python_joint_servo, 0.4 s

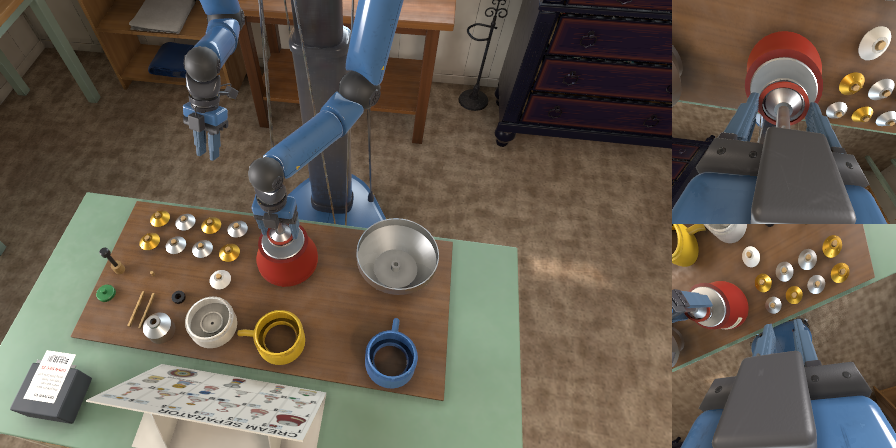R joints -11 -27 140 -9 -95 24, 326 -201 291, 34 -9 -94, -25 -97 0, 28. L joints -30 12 83 0 -94 30, 449 -1 164, 0 0 -100, 0 -100 0, 69. Torso joints 844. Base. Camera 1066 293 1197, -53 -13 -84, -18 98 -4
right.servo_j([-0.197, -0.473, 2.452, -0.151, -1.654, 0.413])
right.gripper.move(0.028)
left.servo_j([-0.532, 0.201, 1.445, -0.002, -1.647, 0.531])
left.gripper.move(0.069)
torso.move(0.844)
base.move(0.000, 0.000, 0.000)

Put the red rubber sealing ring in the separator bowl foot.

right.servo_j([-0.197, -0.473, 2.452, -0.151, -1.656, 0.412])
left.servo_j([-0.532, 0.200, 1.431, -0.002, -1.630, 0.531])
left.gripper.move(0.059)
